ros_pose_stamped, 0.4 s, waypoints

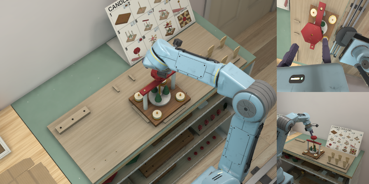R 478 -122 270, 18 -30 -94, -87 -49 -1, 72. Base. Camera -111 452 1400, 44 -32 -84, -65 -76 -5
pose: {position: {x: 0.4780, y: -0.1219, z: 0.2696}, orientation: {x: 0.848, y: -0.498, z: 0.157, w: 0.086}}
gripper: {position: 0.0720}
base: {forward: 0.0000, left: 0.0000, turn_left: 0.000}

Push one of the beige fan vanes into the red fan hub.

pose: {position: {x: 0.4771, y: -0.1200, z: 0.2756}, orientation: {x: 0.849, y: -0.499, z: 0.153, w: 0.088}}
base: {forward: 0.0000, left: -0.0006, turn_left: 0.000}
